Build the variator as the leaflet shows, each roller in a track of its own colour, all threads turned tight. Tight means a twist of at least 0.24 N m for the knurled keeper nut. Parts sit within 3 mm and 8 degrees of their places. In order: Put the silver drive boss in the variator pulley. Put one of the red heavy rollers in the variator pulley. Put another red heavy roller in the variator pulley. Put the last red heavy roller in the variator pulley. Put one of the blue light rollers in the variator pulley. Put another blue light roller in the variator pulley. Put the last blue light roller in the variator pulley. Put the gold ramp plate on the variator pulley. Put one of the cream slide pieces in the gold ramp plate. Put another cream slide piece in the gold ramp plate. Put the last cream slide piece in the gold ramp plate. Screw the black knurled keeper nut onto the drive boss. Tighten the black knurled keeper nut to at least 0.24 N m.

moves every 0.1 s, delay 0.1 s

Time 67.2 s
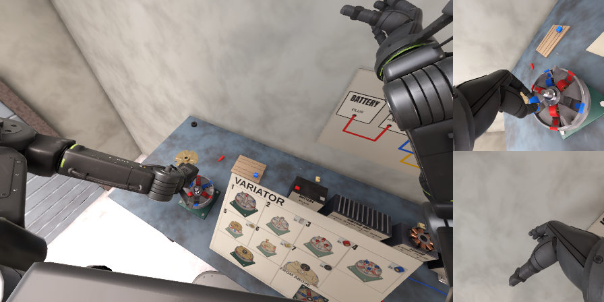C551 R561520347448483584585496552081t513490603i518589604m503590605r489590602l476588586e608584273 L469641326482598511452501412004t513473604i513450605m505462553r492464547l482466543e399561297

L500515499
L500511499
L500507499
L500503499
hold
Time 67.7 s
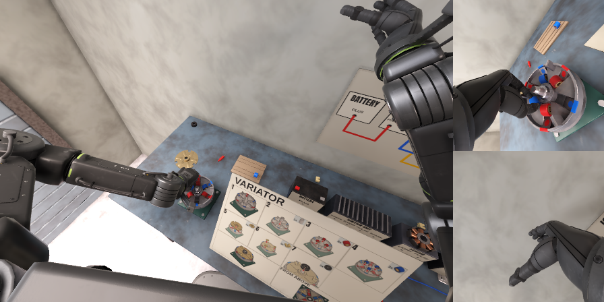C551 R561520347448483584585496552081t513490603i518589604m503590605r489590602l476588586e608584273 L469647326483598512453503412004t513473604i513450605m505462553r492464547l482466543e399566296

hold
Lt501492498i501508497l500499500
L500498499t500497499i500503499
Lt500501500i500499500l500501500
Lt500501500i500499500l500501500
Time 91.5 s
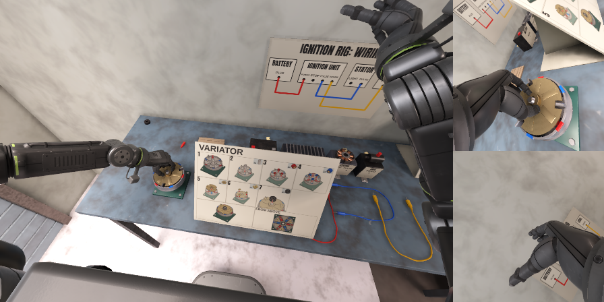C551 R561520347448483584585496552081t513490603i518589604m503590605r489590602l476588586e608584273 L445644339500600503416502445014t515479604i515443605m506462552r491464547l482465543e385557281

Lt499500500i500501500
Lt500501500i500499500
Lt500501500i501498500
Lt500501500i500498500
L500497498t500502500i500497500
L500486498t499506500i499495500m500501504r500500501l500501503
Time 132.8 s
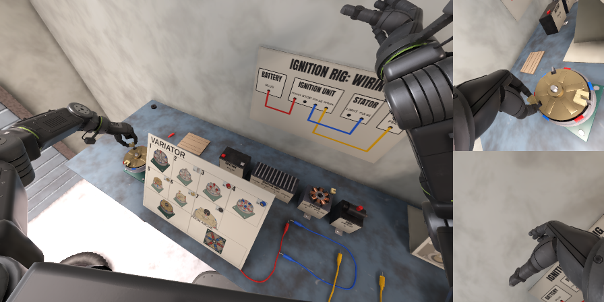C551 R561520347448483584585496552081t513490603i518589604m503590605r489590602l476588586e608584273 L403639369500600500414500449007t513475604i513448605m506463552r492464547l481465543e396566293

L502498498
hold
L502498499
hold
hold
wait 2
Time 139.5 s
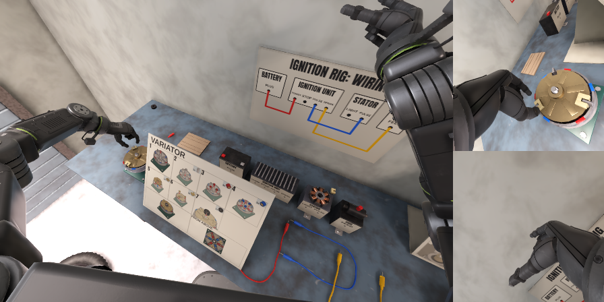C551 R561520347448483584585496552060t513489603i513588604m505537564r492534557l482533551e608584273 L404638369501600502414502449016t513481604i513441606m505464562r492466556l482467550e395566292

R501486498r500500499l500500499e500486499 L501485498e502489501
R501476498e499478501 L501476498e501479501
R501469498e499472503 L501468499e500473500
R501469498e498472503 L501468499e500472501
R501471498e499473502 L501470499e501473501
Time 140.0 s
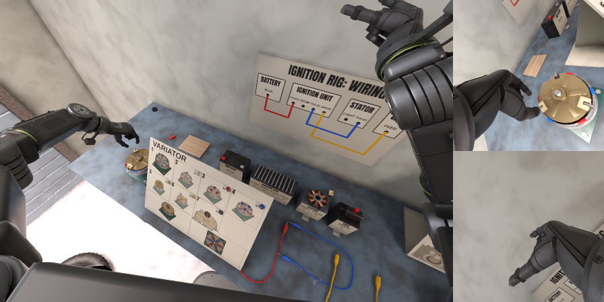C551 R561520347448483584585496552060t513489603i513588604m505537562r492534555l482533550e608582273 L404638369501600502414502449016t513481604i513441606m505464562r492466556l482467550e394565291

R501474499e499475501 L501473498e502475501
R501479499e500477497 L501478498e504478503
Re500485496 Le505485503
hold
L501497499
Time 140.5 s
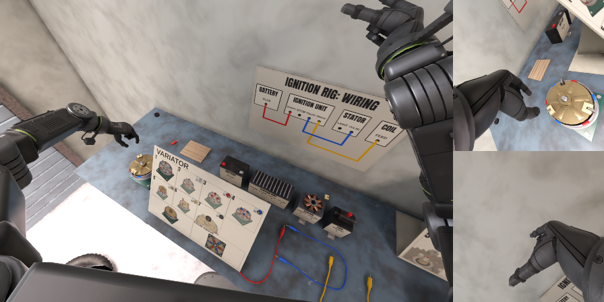C551 R561521347448483584585496552060t513489603i513588604m505537562r492534555l482533550e608584273 L404639369501600502414502449016t513481604i513441606m505464562r492466556l482467550e395567291

hold
hold
hold
hold
B500502498
B502509488
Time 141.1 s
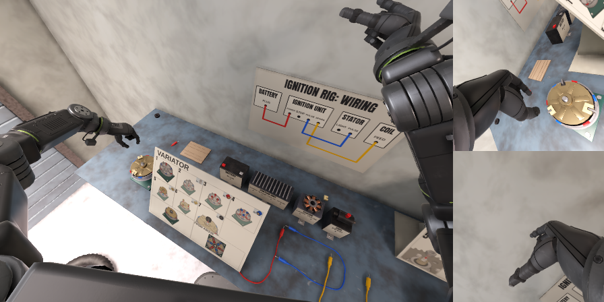C551 R561521347448483584585496552060t513489603i513588604m505537562r492534555l482533550e608584272 L404639369501600502414502449016t513481604i513441606m505464562r492466556l482467550e395567292

B506520472
B509533455
B512542443
B514548435
B514549433
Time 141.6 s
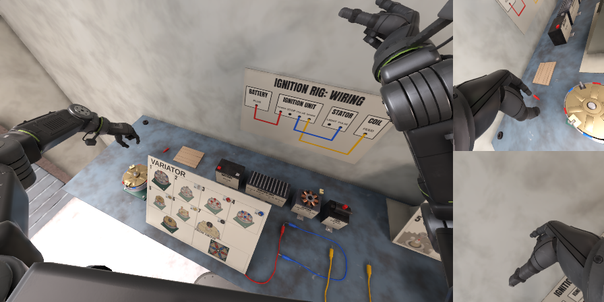C551 R560521347448483583585496552060t513489603i513588604m505537562r492534555l482533550e607584273 L403639369501600502414502449016t513481604i513441606m505464562r492466556l482467550e394568293

B513546437
B511538447
R506499497 B508528461
B505516478
hold
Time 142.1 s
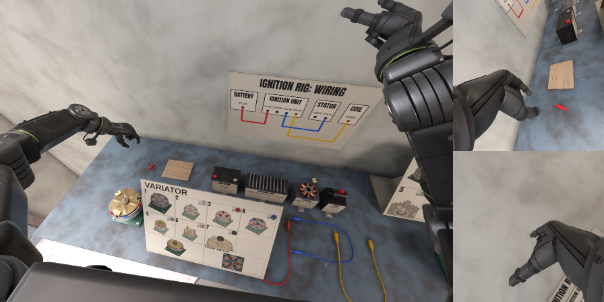C551 R561521346448483584585496552060t513489603i513588604m505537562r492534555l482533550e610584271 L405640369501600502414502449016t513481604i513441606m505464562r492466556l482467550e396567291

R503499496
hold
hold
hold
hold
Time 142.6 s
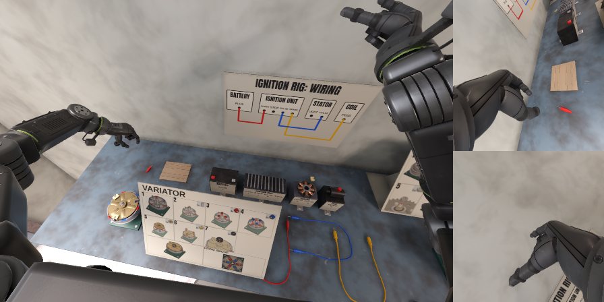C551 R561521347448483584585496552060t513489603i513588604m505537562r492534555l482533550e608584273 L403639369501600502414502449016t513481604i513441606m505464562r492466556l482467550e394567292

hold
hold
hold
R505512498497501495500t500503501i500497501
R508527499494501490500t500508501i500492501
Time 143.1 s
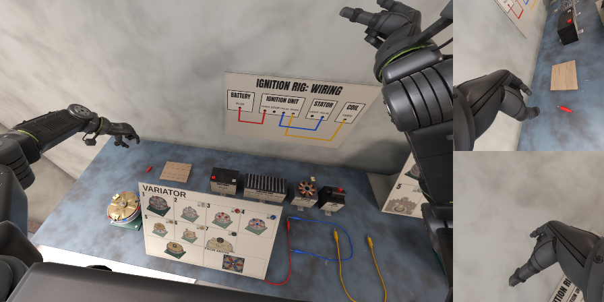C551 R561521347448483584585496552060t513489603i513588604m505537562r492534555l482533550e609584272 L404639369501600502414502449016t513481604i513441606m505464562r492466556l482467550e395567292

R513545500490501483500t500511501i500488501e522501465
R517558501488501478500t500512500i500490500e528498456
R520567501486501474500t500511500e529493452
R521571501484500473500t500512500i500494499e527490454
R521573501483499472500t500514500i500490500e523486458
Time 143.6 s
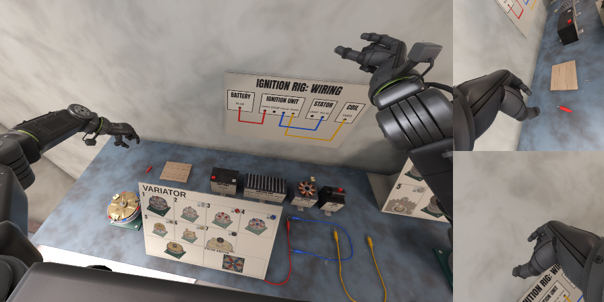C551 R566541348448508585583481552038t513505604i513574606m505537562r492534555l482533550e619584256 L404639369501600502414502449016t513481604i513441606m505464562r492466556l482467550e395567292

R520574502483498472500t500511500i500489500e519485464
R519575502483497472500t500503500i500497500e515485471
R520574502483496472500t501514497i501486497m500500498r500500498l500500499e511487478
R520574502482495472500t500501500i500497500m500499500r499500500l501500500e508489484
R520574502482495473500t500506499i500491499l501500500e505492490
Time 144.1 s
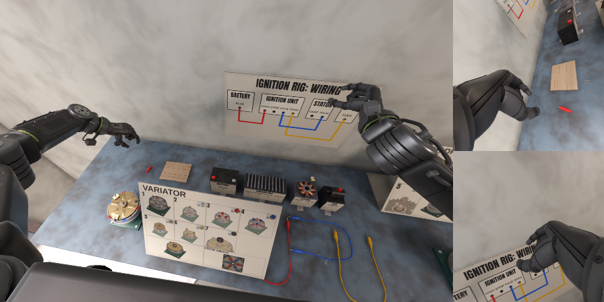C551 R574572349456545578571464561014t513521604i513559605m505537561r492534554l482533550e625578244 L404639369501600502414502449016t513481604i513441606m505464562r492466556l482467550e395567292

R520574502482494473500t499496501i499503501m500500501r500500501l500500501
R520575502481493474500
R519575503480491474500
R519575503480491475500
R519575503480490476500t500499500
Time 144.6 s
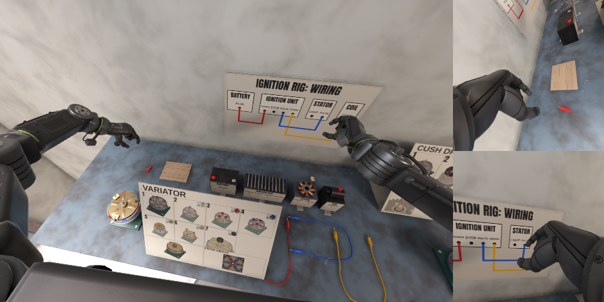C551 R582603350472576559549459577017t513519604i513560605m505537562r492534555l482533550e625579244 L404639369501600502414502449016t513481604i513441606m505464562r492466556l482467550e395567292

R519575503479490477500
R518575504479489477500e490510522
R518575504478489478500e488511526
R518576504478488478500e485512530
R518576504477488479500
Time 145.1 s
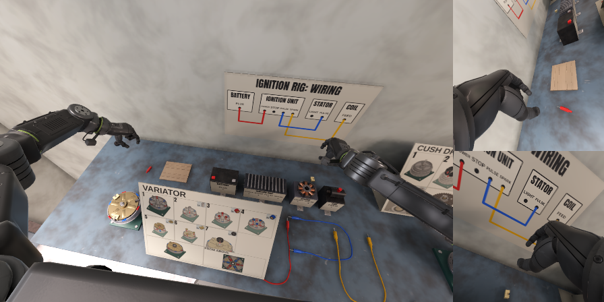C551 R589631352490593535528469591017t513518604i513560605m505537562r492534555l482533550e622582249 L404639369501600502414502449016t513481604i513441606m505464562r492466556l482467550e395567292

R518574504478488481500
R517571503479489483500
R515562502482491486500
R512552501486493490500
R508538500491496493500
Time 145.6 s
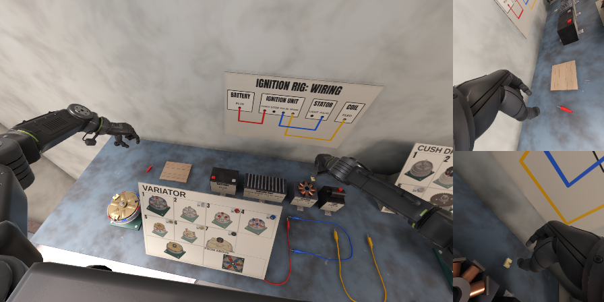C551 R596660353511599506507493599018t513518604i513560605m505537562r492534555l482533550e614588261 L404639369501600502414502449016t513481604i513441606m505464562r492466556l482467550e395567291

R505525500
R503514499
hold
hold
hold
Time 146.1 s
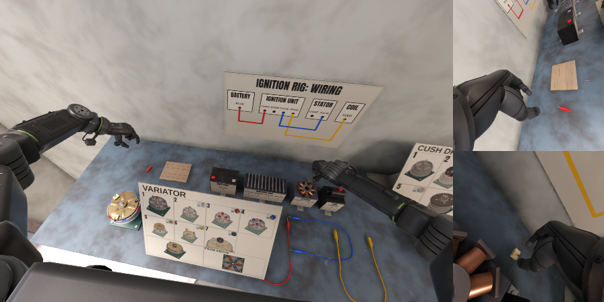C551 R599671353517598499504500600018t513518604i513560605m505537562r492534555l482533550e608591266 L404639369501600502414502449016t513481604i513441606m505464562r492466556l482467550e395567291

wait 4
R500498498
hold
hold
hold
R501511500
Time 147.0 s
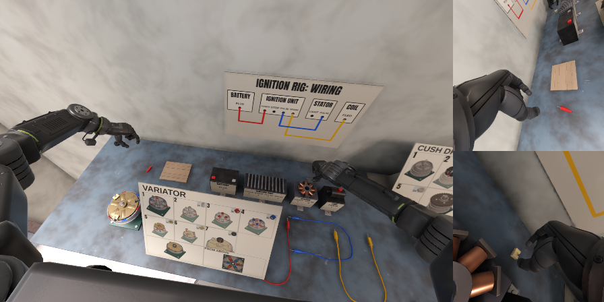C551 R599671353517598499504500600018t513518604i513560605m505537562r492534555l482533550e609591266 L404639369501600502414502449016t513481604i513441606m505464562r492466556l482467550e395567291

R502520501
R502523501
R502518500
R501511499
hold
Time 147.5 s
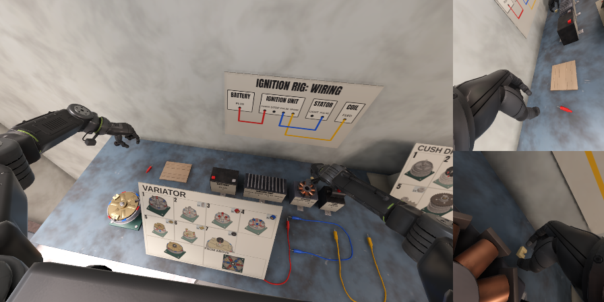C551 R599678353517598499504500600018t513518604i513560605m505537562r492534555l482533550e604595267 L404639369501600502414502449016t513481604i513441606m505464562r492466556l482467550e395567291

hold
hold
hold
R500500499501501501500t500505500i500495500
hold
R501501499i500495500
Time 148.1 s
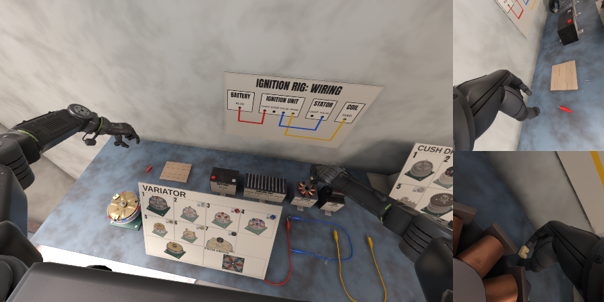C551 R599679353517599500504500600013t513521604i513557605m505537562r492534555l482533550e604595267 L404639369501600502414502449016t513481604i513441606m505464562r492466556l482467550e395567291

Rt500504500i500495500
Rt500503500i500495500
R500499498t500503500i501494500
Ri500496499
R500497498t501507498i501492497m500500499r500500499l500500498
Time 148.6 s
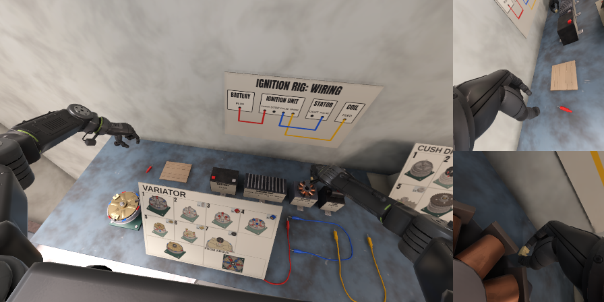C551 R599679353517599500505499600009t513523605i513553606m505537562r492534555l482533550e604595268 L404639369501600502414502449016t513481604i513441606m505464562r492466556l482467550e395567291

R500487499t501512497i502489496m500500497r500500497e507492500
R500474499502500500500t501512496l501500498e514486496
R500456498505500500500t501513496i502489496m500500497l501501498
R501443497509499501500m500500497r500500498
R501433496512499501500i501488496r500500498l500500498
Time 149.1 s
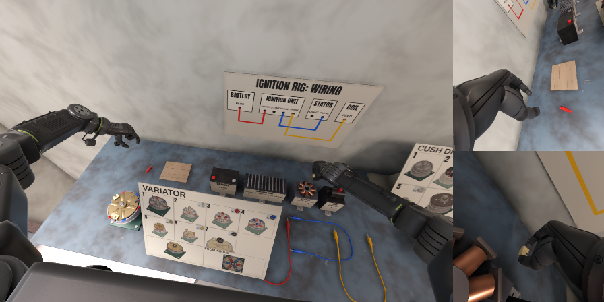C551 R599668353517599504504495600007t513525604i513552605m505537558r492534552l482534547e611590264 L404639369501600502414502449016t513481604i513441606m505464562r492466556l482467550e395567291

R501429496515498501500m500500497r500500498l500500498
R500427496516498501500
R500426497517498501500m500500498r500500498l500500498
R500425497517498501500m500500498r500500498e521475476
R500427497517499501500e519474478
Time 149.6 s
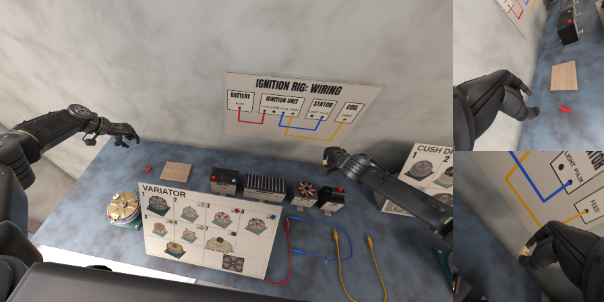C551 R599640353515596525503474597007t513525604i513552605m505537555r492534549l482534545e621581253 L404639369501600502414502449016t513481604i513441606m505464562r492466556l482467550e395567292

R500436497515499501500m500501498r500501498l500501498
R500448497513499501500
R500466498
hold
Rr499501500l500501500
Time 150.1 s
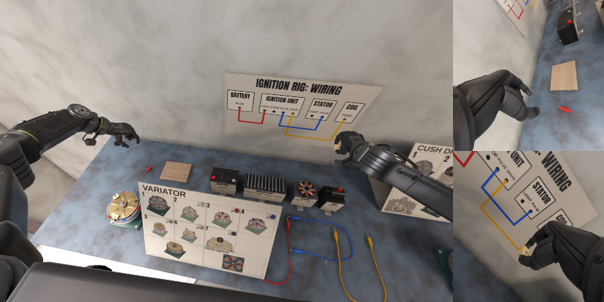C551 R599621353514591540502460592008t513525604i513552605m505538553r492534547l482535543e626574248 L404639369501600502414502449016t513481604i513441606m505464562r492466556l482467550e395567292

hold
hold
hold
B500501501
B496507507
B490518519
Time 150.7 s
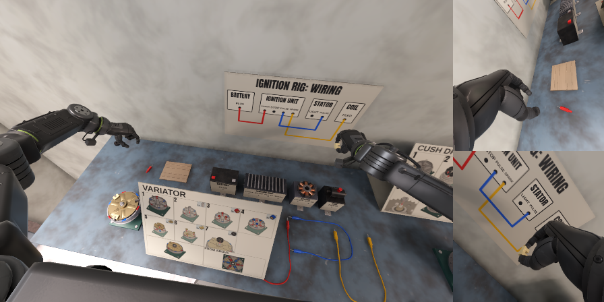C551 R599620353514591540502459591008t513525604i513552605m505538553r491535547l481536543e624574248 L404639369501600502414502449016t513481604i513441606m505464562r492466556l482467550e393567291

B483530533
B477540545
B472548553
B469552557
B469553557
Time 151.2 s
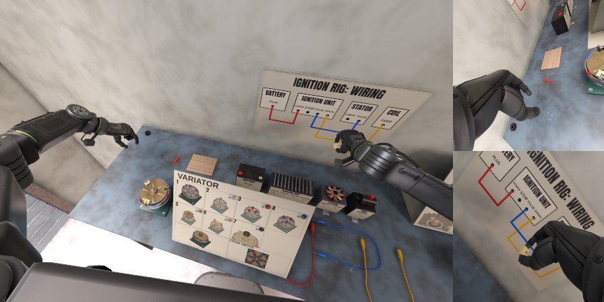C551 R598620352514591540502459591008t513525604i513552605m505538553r491535547l481536543e622573248 L403639368501600502414502449016t513481604i513441606m505464562r492466556l482467550e390567287

B471549554
B475543548
B480533538
B487522524
B495510510
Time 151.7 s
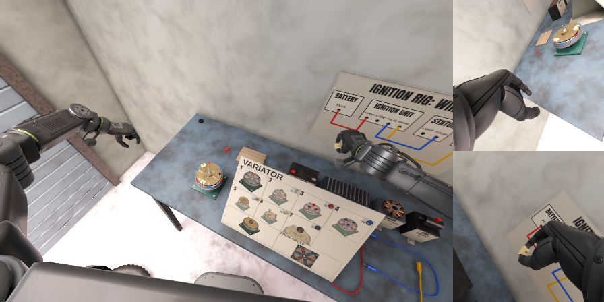C551 R600620353514591540502459591008t513525604i513552605m505538553r491535547l481536543e627574248 L405639369501600502414502449016t513481604i513441606m505464562r492466556l482467550e396567291

hold
hold
hold
hold
hold
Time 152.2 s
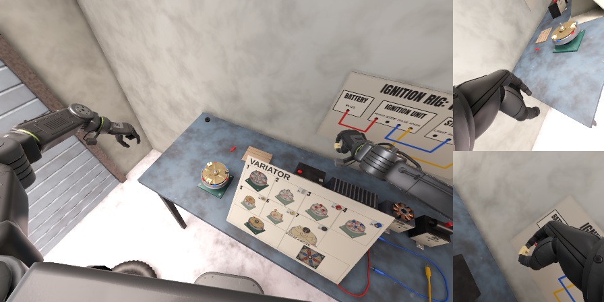C551 R599621353513591540502460592008t513525604i513552605m505538553r491535547l481536543e624574247 L403639369501600502414502449016t513481604i513441606m505464562r492466556l482467550e394567291

hold
hold
hold
hold
hold
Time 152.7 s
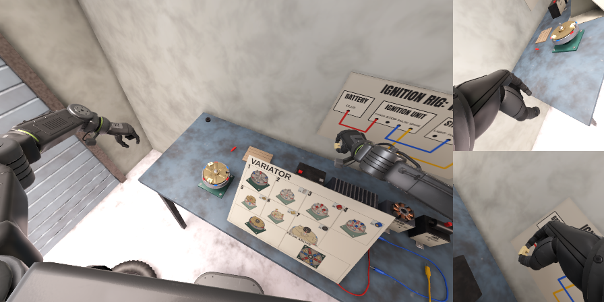C551 R599620353514591540502460591008t513525604i513552605m505538553r491535547l481536543e626574247 L404639369501600502414502449016t513481604i513441606m505464562r492466556l482467550e395567292

hold
hold
R495487499
R488475499499500500500
R470468499496500500500
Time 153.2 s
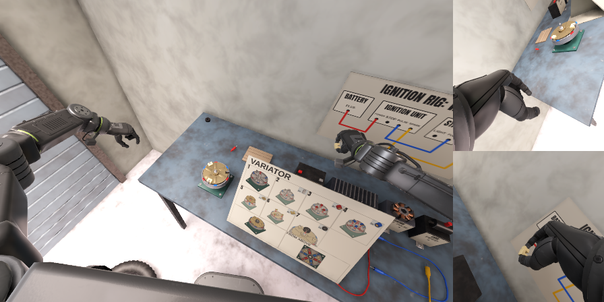C551 R599618353514591540502459591008t513525604i513552605m505538553r491535547l481536543e626573248 L404639369501600502414502449016t513481604i513441606m505464562r492466556l482467550e395567292

R450469499494499499500
R434477499492499499500
R424486499491499499500e476516546
R420493498490499499500e469518552
R419496498490499499500e462518555
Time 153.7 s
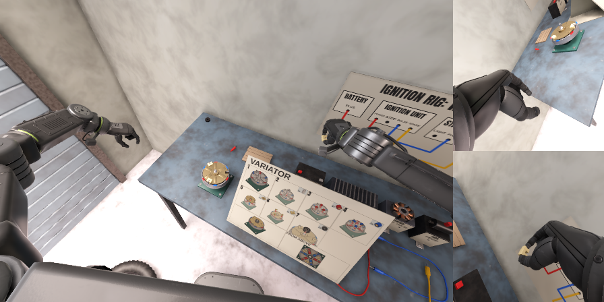C551 R577609353514594532501468595008t513525604i513552605m505538553r491535547l481536543e620577261 L404639369501600502414502449016t513481604i513441606m505464562r492466556l482467550e395567292

R419498498490499499500e457514557
R417498498490499499500e458484565
R417498498490499499500e457451571
R420498498490499499500e451429571
R423498498490499498500e443428563
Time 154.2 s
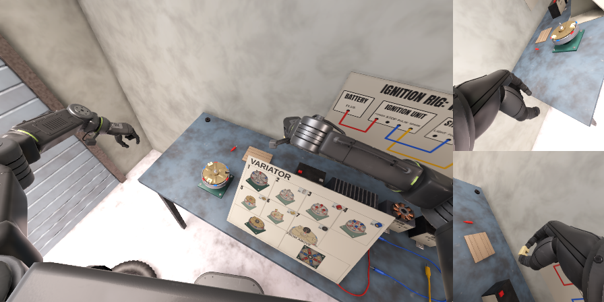C551 R544609352515597519499481598008t513525604i513552605m505538553r491535547l481536543e603569286 L404639369501600502414502449016t513481604i513441606m505464562r492466556l482467550e395567291

R424499498490500498500e434437553
R424502498490500499500e425446545
R425509498491500499500e420454534
R433524498492499500500e421468525
R444541498493499500500e430496517
